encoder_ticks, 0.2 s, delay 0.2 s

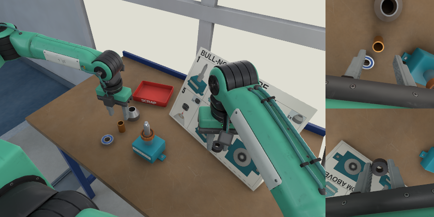R joints -25 95 42 124 103 -101 -160, 407 -444 1014, 0 -1 -100, -31 95 -1, 29. L joints 96 8 -94 98 -85 86 -91, 494 -81 917, 0 0 -100, 0 -100 0, 52. Torso joints 552. Base. Camera 47 -446 1480, 66 28 -70, 37 -93 -2
1761,3130,2524,3456,3215,898,223,29,3140,2144,976,3164,1085,3025,1015,52,552,0,0,2048

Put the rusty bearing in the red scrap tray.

1761,3130,2524,3456,3215,898,223,19,3205,2059,1042,3094,1159,3089,1038,71,552,0,0,2048
